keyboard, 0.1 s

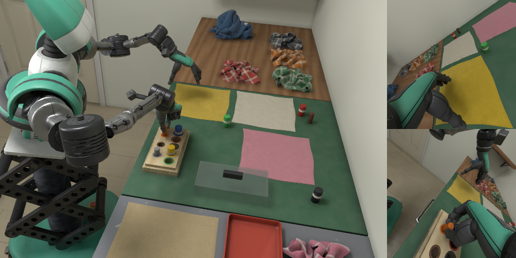R -68 736 975, -1 100 0, 17 0 99, 10, tips 15 33 124, 24 57 126, 6 58 125, -10 42 56, -22 42 51. L -5 705 1248, 0 100 0, -99 0 -16, 96, tips 15 12 123, 21 -106 124, 4 -106 125, -13 -107 122, -28 -104 102. Base. Camera 1643, 3 60 80, 100 -5 0

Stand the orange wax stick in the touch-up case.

R> f3 x10
